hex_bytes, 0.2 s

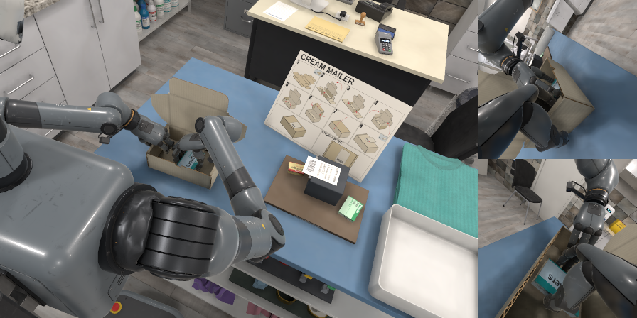R -61 880 676, -2 100 0, -94 -2 33, 52, tips 17 13 124, 27 82 125, 6 82 125, -16 81 121. L -164 865 721, 15 93 33, -96 6 28, 32, tips 17 -21 124, 26 -72 125, 6 -67 124, -13 -40 67. Base. Camera 1767, 9 78 62, 99 -12 0

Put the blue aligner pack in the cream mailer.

80680285A8008008009C67EC8047F58008008008008008008017F08028008008008008008009F48008008008008008008007D8803800800800800800800
